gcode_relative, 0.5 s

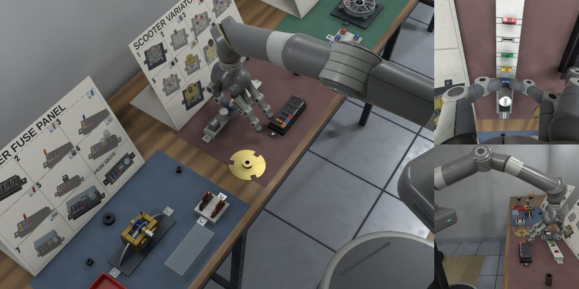R 663 322 29, -4 -2 -100, -92 -39 5, 11, tips 0 -20 158, 30 119 162, 0 15 161, -30 119 162. Camera -199 908 1253, 50 -31 -81, -52 -85 0

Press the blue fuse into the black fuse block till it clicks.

G91 G1 X-19.5 Y-17.4 Z36.9 A0.6 B-0.8 C-0.1 S0.0
M100 (thumb) 0.0 1.0 -0.2
M100 (index) 0.0 -12.8 8.4
M100 (middle) 0.0 -1.0 -0.1
M100 (ring) 0.0 -12.8 8.4
